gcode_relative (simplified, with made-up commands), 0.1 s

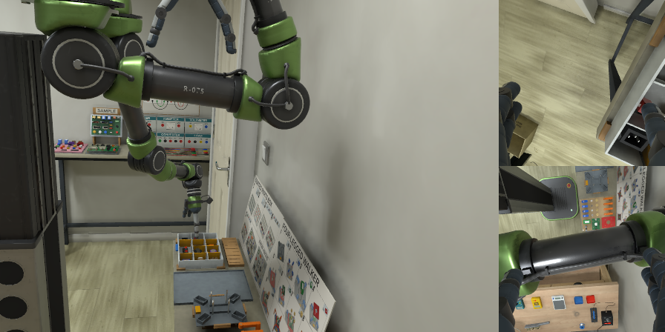R 274 -202 1619, 0 0 -100, 100 0 0, 126, tips 0 -75 146, 12 74 147, -12 74 147. L 335 591 852, -5 20 -98, 25 -95 -21, 126, tips 0 76 145, 12 -74 146, -12 -74 147. Base. Camera 235 -981 1625, 20 93 -30, 98 -18 8

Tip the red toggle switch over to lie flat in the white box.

G4 P0
